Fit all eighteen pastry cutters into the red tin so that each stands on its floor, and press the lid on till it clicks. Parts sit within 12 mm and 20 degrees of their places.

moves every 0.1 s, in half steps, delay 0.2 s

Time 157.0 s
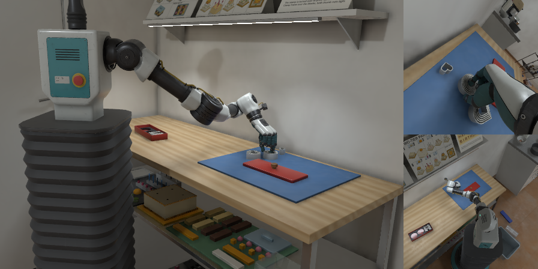C514 R574616641500600500570500428012t515528625i516566626m506543574r490540566l479539559e505562595

R496496499t500507500i500495500
hold
Rt500507500i500494500
Rt500506500i500494500
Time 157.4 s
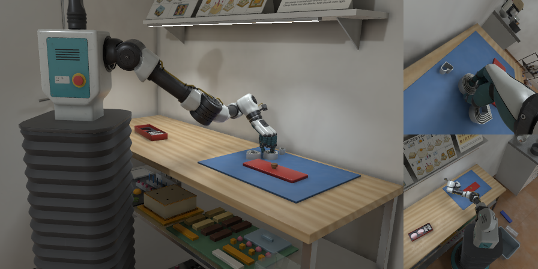C514 R574616641500600500570500428006t515532625i516563626m506543574r490540566l479539559e505562595

Rt500506500i500494500
Rt500506500i501494500
Rt500503499i500497499
Rt500506498i501494498m500500499r500500499
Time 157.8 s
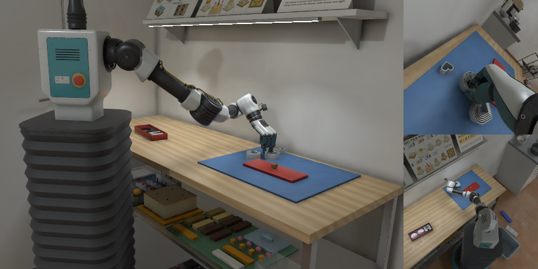C514 R574616641500600500570500428000t515537625i516558626m506543574r490540566l479539559e505562595

Rt501510496i502490496m500500497r500500497l500500498
Rt501512495i502488495l501500497
Rm500500497r500500497
Rt502512496i502488496m500500497r500500497l501501497
